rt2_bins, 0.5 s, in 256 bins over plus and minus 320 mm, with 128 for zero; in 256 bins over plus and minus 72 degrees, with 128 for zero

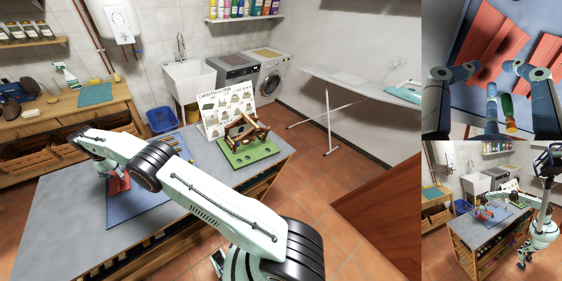R 570 397 69, 2 1 -100, 0 -100 -1, 38, tips 0 -27 147, 23 14 147, -24 14 147. Base. Camera 41 172 684, 60 -33 -73, -48 -87 0

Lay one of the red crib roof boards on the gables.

0 128 131 127 128 128 125 186 128 128 128 128 128 128 128 128 128 128 128 128
